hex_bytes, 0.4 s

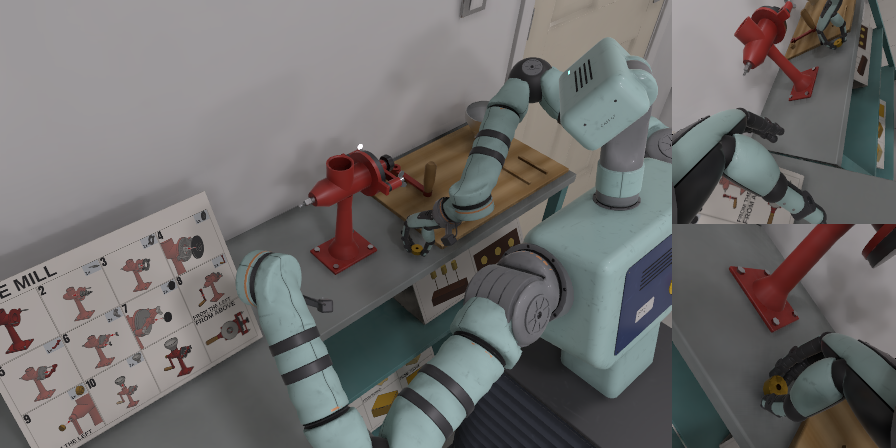R 178 937 973, 1 100 -1, -81 1 59, 17, tips 13 23 105, 21 52 106, 5 53 105. L -73 796 678, 0 100 0, -1 0 -100, 81, tips 13 10 103, 18 -89 104, 3 -89 105. Base. Camera 1779, 0 67 75, 100 0 0

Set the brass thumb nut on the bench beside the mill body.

7FE80986C800800800FA88008008007FE7EA7F4800800800800800800800800800000800800800800800800800800800800800800
